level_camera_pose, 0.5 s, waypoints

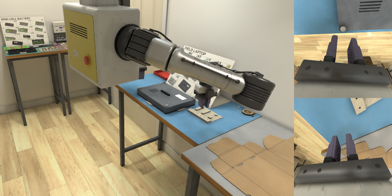R 289 499 976, 0 100 0, 97 0 24, 16. L -27 498 1329, 0 100 0, 35 0 -94, 26. Base. Camera 624, 1 44 90, 100 -3 0
R572625494500600500597500524016 L493625582500600500535500406026 B500500500

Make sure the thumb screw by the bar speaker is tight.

done
